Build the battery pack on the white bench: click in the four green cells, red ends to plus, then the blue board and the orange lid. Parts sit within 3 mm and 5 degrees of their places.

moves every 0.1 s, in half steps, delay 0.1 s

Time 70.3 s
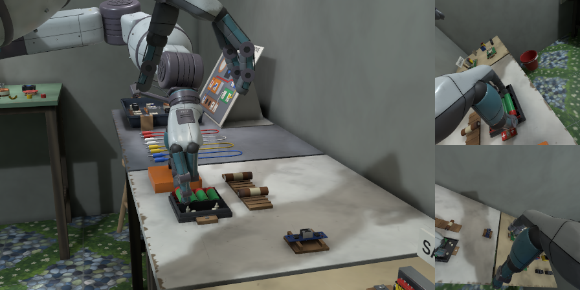C516 R491526434500600500600500497119t521486652i530630654m506630655e392525361 L482589489500600500475500597042t521486653i521402655m509445579e432511616

L500496500t500503500i500497500
L500484500t500507500i500492500m500501504
L498472506t500505500m500500507
L491472532t500502500m500500507e483484529
L484482559t500499500m500500508e470488553
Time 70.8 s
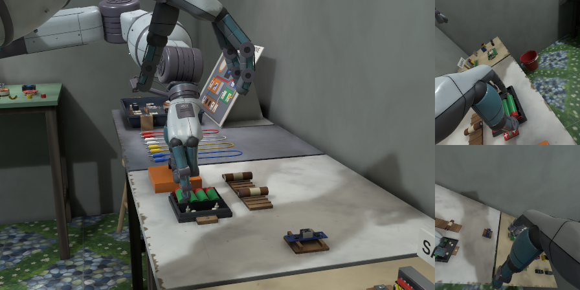C516 R491526434500600500600500497119t521486652i530630654m506630655e392525361 L482585489500600500475500597051t521491653i521395655m509445584e431510616

L483500565m500500507
L486516551m500500505
L493530526m500500503
L498534506
L500534498
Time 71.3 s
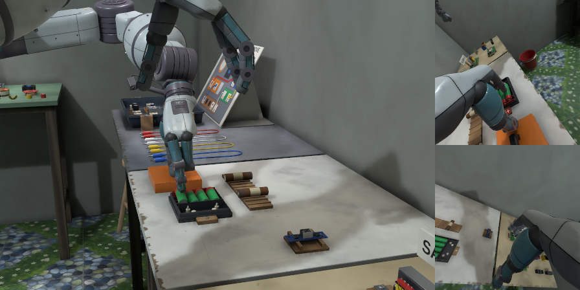C516 R491526434500600500600500497119t521486652i530630654m506630655e393525361 L478587501500600499475501597051t521490653i521394655m509445592e425511627

L500538500e504508496
L500534502
Lt501500500i500498500
Li500497500
hold
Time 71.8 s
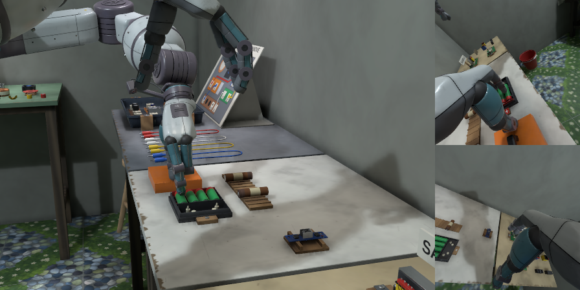C516 R490526434500600500600500497119t521486652i530630654m506630655e392525361 L478588501501600499475502597049t520490653i521396654m509445593e425512627

L502530502t501497500i500502500
L502518502t501494500i500506500
L504500500t501491500i500510500
L519472487t501488501i501513501
L539446468500498500500t500499500i500502500e518478463
L562448443t500496500i501503500m500500498e531480439
